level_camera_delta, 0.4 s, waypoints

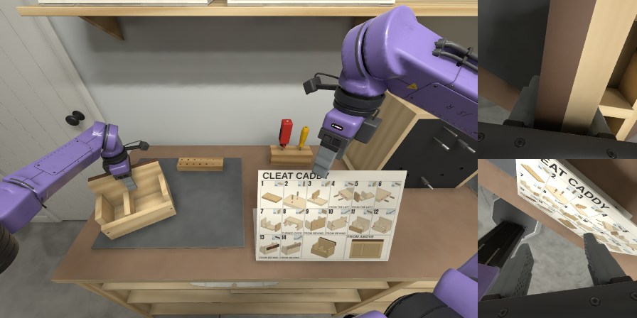R 189 275 288, 0 100 0, 70 0 71, 64. L -391 535 449, -2 100 3, 44 3 -90, 40. Base. Head -15 43. Camera 655, 0 68 73, 100 0 0

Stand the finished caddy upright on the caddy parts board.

R501499498500500500500 L502504499498500499460 B500500500
